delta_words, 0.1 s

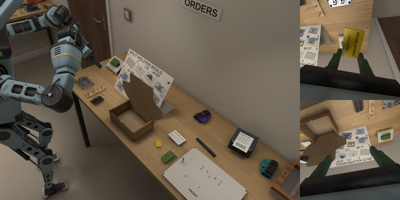R -274 661 1006, 40 86 31, -63 1 78, 106. L -429 736 1388, 44 88 17, -36 0 93, 44. Base. Camera 1881, 2 68 73, 100 -3 0

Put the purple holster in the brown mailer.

L right 0 close 4 B503476525
